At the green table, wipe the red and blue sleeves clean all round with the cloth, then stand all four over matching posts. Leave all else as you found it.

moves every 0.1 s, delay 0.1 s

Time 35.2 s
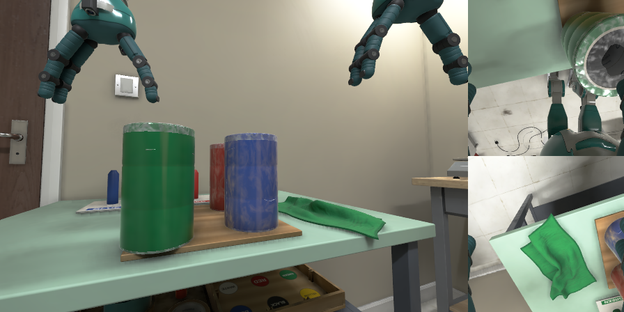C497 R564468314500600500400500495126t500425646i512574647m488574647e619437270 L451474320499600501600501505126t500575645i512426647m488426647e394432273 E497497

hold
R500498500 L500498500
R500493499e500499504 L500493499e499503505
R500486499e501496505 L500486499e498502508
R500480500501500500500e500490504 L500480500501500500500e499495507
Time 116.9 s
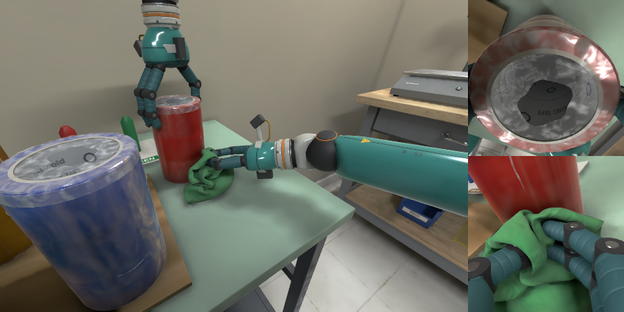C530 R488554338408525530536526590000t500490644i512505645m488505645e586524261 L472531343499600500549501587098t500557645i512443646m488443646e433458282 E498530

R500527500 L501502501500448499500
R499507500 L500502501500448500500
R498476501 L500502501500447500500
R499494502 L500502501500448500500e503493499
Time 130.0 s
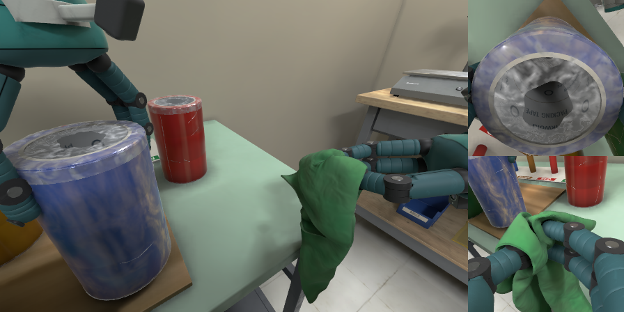C530 R534533294408526530534514593000t500490644i512505645m488505645e635506219 L469525287500600500470500405098t500560645i512445647m488444647e399449267 E498530

L542499535500519500500e544506524
L541503533500518500500e544508520
L535504528501515499500e538509515
L524507520501511499500e527509510
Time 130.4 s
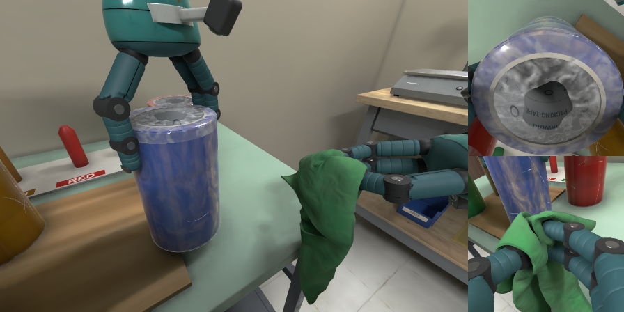C530 R533533294408526530534514593000t500490644i512505645m488505645e635506219 L486525301500600499446499416098t500560645i512445647m488444647e417452277 E498530

L513511511500506500500e516509506
L505509505e507506503
L501506501501501500500e502503501
Le500502500
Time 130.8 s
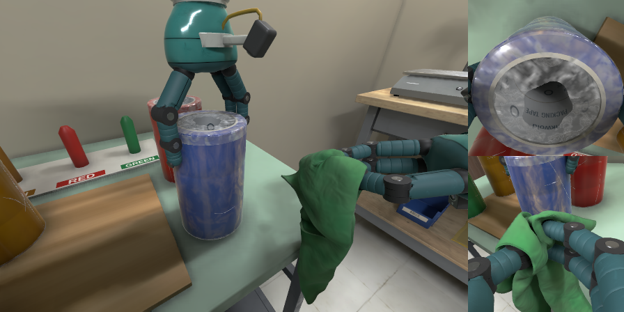C530 R533533294408526530534514593000t500490644i512505645m488505645e635506219 L494529307500600500437500422098t500560645i512445647m488444647e425456280 E498530

L500499500
L500498500
hold
hold
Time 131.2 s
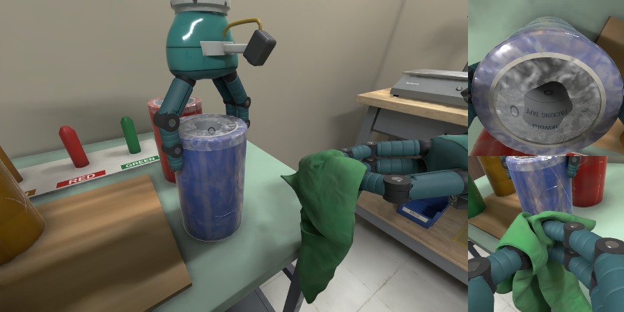C530 R534533294408526530534514593000t500490644i512505645m488505645e635506219 L494531307500600500437500423098t500560645i512445647m488444647e425457280 E498530

L500498500
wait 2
R494505501
R487511504 L500499499
R478518507 L500501500
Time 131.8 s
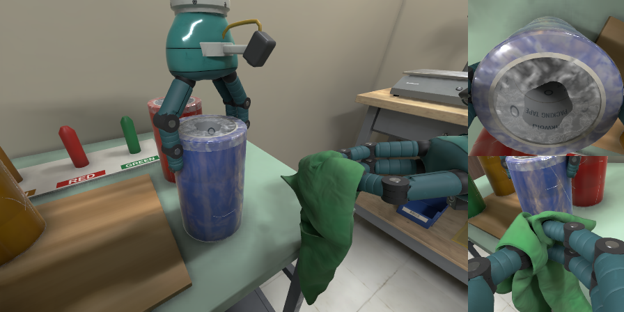C530 R533534294408526530534514593000t500490644i512505645m488505645e634507220 L494531307500600500437500423098t500560645i512445647m488444647e425457280 E498530

R471524509 L500502500
R469526509
R471525509 L500502500
R475521509 L500502500
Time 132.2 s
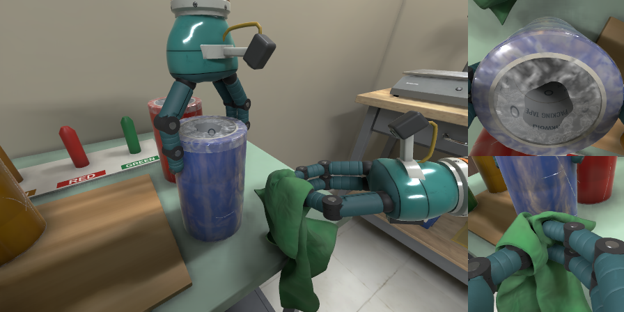C530 R521543298408526530534514593000t500490644i512505645m488505645e627515228 L494531307500600500437500423098t500560645i512445647m488445647e425457280 E498530

R478517508
R484513506
R488510505
R493505503
